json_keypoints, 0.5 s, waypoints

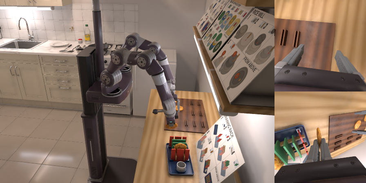R 446 -248 168, 12 44 -89, -12 90 43, 10. L 456 29 88, 11 -47 -88, -99 5 -15, 94. Base. Camera 384 -1429 998, -11 88 -46, 99 13 0
{"right": {"points": [431.3, -301.3, 274.1, 447.9, -261.6, 161.1, 444.4, -234.7, 174.0]}, "left": {"points": [442.1, 84.8, 193.3, 399.3, 31.8, 79.3, 511.8, 26.1, 96.6]}, "base": [0.0, 0.0, 0.000]}

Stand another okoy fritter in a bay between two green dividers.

{"right": {"points": [499.3, -357.0, 306.3, 501.7, -370.9, 186.2, 499.2, -341.6, 186.4]}, "left": {"points": [515.0, 189.7, 173.1, 458.6, 191.1, 52.8, 572.6, 189.2, 53.4]}}
